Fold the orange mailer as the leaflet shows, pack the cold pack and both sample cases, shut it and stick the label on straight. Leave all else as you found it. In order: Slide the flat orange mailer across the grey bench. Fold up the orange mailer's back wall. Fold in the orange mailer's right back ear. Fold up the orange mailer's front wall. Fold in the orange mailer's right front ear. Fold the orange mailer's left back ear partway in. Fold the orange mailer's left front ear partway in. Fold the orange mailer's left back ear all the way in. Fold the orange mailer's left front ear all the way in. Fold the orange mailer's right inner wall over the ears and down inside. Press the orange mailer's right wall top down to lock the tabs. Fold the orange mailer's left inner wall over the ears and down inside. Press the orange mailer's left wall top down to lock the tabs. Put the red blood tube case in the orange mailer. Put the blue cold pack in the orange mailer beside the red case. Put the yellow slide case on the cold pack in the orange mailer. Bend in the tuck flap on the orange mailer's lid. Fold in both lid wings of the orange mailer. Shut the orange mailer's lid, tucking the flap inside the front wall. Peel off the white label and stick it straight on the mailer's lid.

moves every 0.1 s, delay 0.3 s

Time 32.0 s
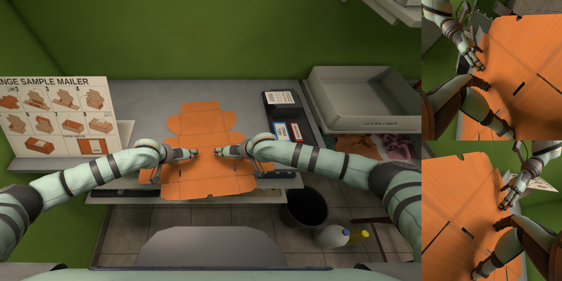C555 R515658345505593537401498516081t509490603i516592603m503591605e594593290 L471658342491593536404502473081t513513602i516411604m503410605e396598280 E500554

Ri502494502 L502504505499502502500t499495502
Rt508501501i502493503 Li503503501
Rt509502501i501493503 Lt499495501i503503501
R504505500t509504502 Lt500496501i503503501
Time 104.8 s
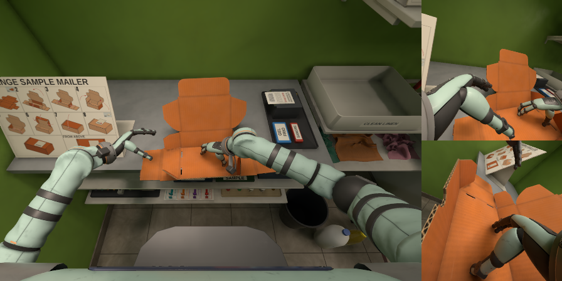C555 R499658341497600502416497554081t514493602i518589604m503586606e579605287 L449626336586550507507500400081t513510603i518412605m504410605e394611240 E500554

hold
Rm502493502
Rm502494502
Rm502495502 L500500502499500500500t500498501i500503501m500503500
L499505506497500498500t500493501i500509501m500508500
Rm501496502 L497511512496500497500t500488501i500512500m500512500
L496514515495500496500t500489501m500512500
Rm501497502 L496514515494500496500t500491500i500504498m500512500
L496514514494500497500t500495499i500506499m500511500
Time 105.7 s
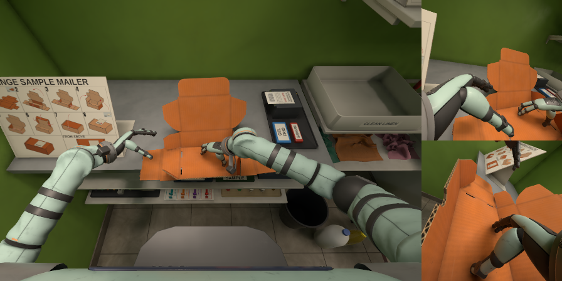C555 R499658341498600502416497554081t514494603i518589604m503587606e579605287 L448628338587549505507498400077t513507604i518419607m504416605e393611241 E500554

Rm501498502 L496514514495499497500t500497498i500505500m500505500
L497514514495499497500t500494499i500505500m500504500
Rm502499502 L498514513496500498500t500496500i500503500
Rm502500502 L498516511497500499500t500496500
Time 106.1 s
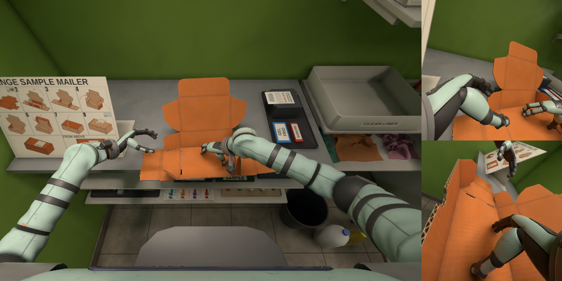C555 R499658341498600502416497554081t514494603i518589604m503587606e579605287 L446634344590544501507489401054t513495605i518428605m504430605e395612248 E500554

L499517509498499499500t500494500i500505500m500503500
L500517507t500498500i500501500m499500500
Rm501501501 L500518506499500500500m500499500
L502517506
